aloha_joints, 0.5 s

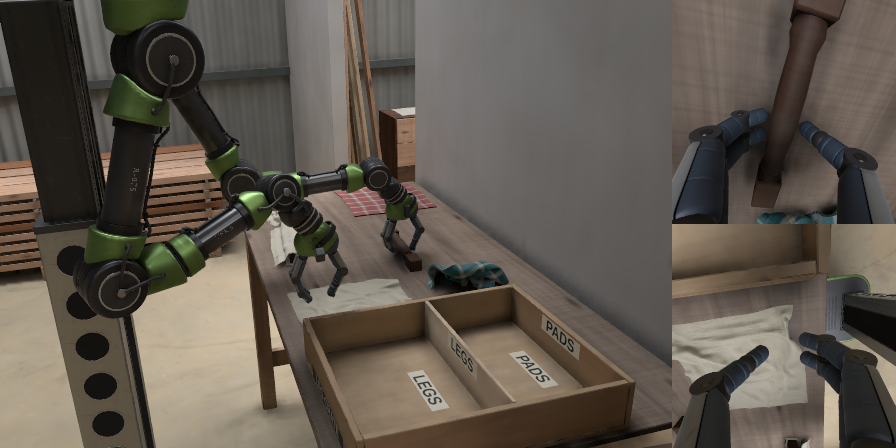R joints -21 -27 137 -16 -73 -157, 340 -150 106, 0 0 -100, -100 4 0, 33, tips 0 -26 145, 12 25 147, -12 25 147. L joints -3 18 76 -6 -52 -171, 660 198 22, 5 1 -100, 100 7 5, 35, tips 0 26 146, 12 -26 147, -12 -26 147. Torso joints 707. Base. Camera 96 -1283 685, 23 91 -35, 96 -26 -4
[-0.058, 0.317, 1.327, -0.112, -0.900, -2.983, 0.28, 0.000, 0.026, 0.146, 0.012, -0.026, 0.147, -0.012, -0.026, 0.147, -0.373, -0.463, 2.386, -0.272, -1.276, -2.736, 0.26, 0.000, -0.026, 0.145, 0.012, 0.025, 0.147, -0.012, 0.025, 0.147, 0.707, 0.000, 0.000, 0.000]

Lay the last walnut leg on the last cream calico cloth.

[-0.058, 0.317, 1.327, -0.112, -0.900, -2.983, 0.10, 0.000, 0.015, 0.143, 0.012, -0.018, 0.145, -0.012, -0.019, 0.145, -0.373, -0.463, 2.386, -0.272, -1.276, -2.736, 0.26, 0.000, -0.026, 0.145, 0.012, 0.024, 0.147, -0.012, 0.025, 0.147, 0.707, 0.000, 0.000, 0.000]
